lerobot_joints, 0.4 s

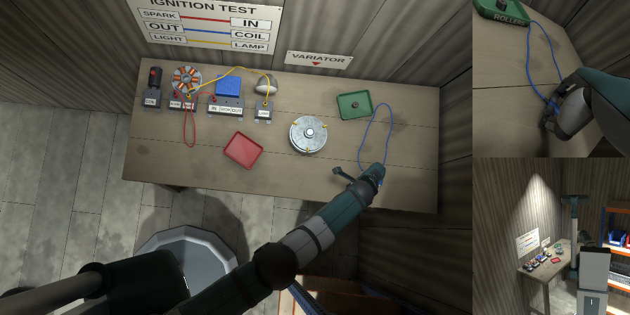R joints -19 76 53 15 0, 766 261 -3, 0 0 -100, 94 33 0, 0, tips 18 37 105, 19 60 107, 7 45 63. Torso joints 684. Base. Camera 330 216 1222, 4 17 -98, 97 -25 -1
{"j1.pos": -19.2, "j2.pos": 75.6, "j3.pos": 52.7, "j4.pos": 14.6, "j5.pos": -0.4, "grip.pos": 0, "thumb_x.pos": 18.0, "thumb_y.pos": 36.7, "thumb_z.pos": 104.9, "index_x.pos": 18.6, "index_y.pos": 59.6, "index_z.pos": 106.9, "middle_x.pos": 6.9, "middle_y.pos": 44.5, "middle_z.pos": 62.9, "t1.pos": 683.7, "forward.pos": 0.0, "left.pos": 0.0, "turn_left.pos": 0.0}

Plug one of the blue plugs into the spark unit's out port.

{"j1.pos": -20.3, "j2.pos": 75.0, "j3.pos": 55.2, "j4.pos": 9.3, "j5.pos": -27.8, "grip.pos": 0, "thumb_x.pos": 18.1, "thumb_y.pos": 40.1, "thumb_z.pos": 103.9, "index_x.pos": 19.3, "index_y.pos": 55.8, "index_z.pos": 105.7, "middle_x.pos": 6.9, "middle_y.pos": 44.5, "middle_z.pos": 63.5, "t1.pos": 683.5, "forward.pos": 0.0, "left.pos": 0.0, "turn_left.pos": 0.0}
